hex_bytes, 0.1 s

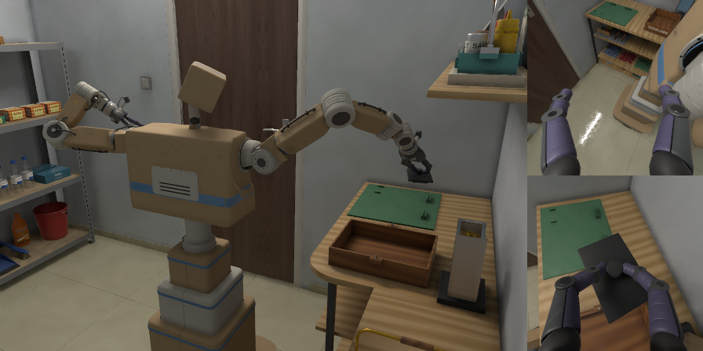R 571 490 1463, 50 70 51, 72 -1 -70, 18, tips 0 -18 145, 0 16 146. L -517 397 1744, 80 60 2, 8 -7 -99, 126, tips 0 75 146, 0 -74 147. Base. Camera 1554, 0 33 95, 100 1 0

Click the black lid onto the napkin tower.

800800800800800800F8B80080080080080080080080080080080080000080080080080080080072C790760
